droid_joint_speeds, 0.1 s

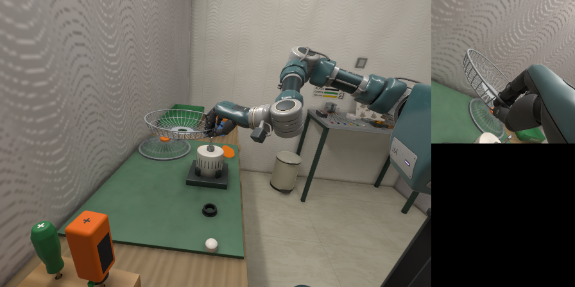R joints 105 6 -110 105 -152 98 -74, 592 94 249, 61 -18 -77, 78 -3 63, 0, tips 16 39 123, 21 51 126, 6 49 124, -12 50 122, -27 49 108. Torso joints 684. Base. Camera 380 607 464, 32 -85 -42, -92 -38 8

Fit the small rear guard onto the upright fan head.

[0.35, 0.22, -0.37, 0.75, 0.19, 0.28, 0.50, 1.00, 0.000, 0.000, 0.000, 0.000, 0.000, 0.000, 0.000, 0.000, 0.000, 0.000, 0.000, 0.000, 0.000, 0.000, 0.000, 0.000, 0.000, 0.000, 0.00]
